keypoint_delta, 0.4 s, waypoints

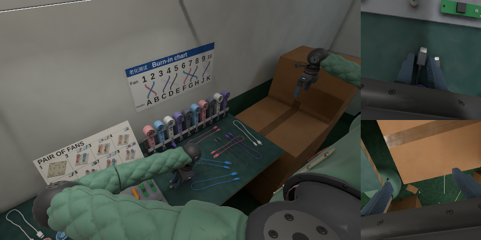R 684 598 893, 0 100 0, 82 0 57, 110. L -70 823 456, -42 88 -22, -47 0 88, 25. Base. Camera 842, -4 66 75, 100 5 0

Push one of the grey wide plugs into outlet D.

R500500499500499501500499501 L499502501513501477490501521 B500500500
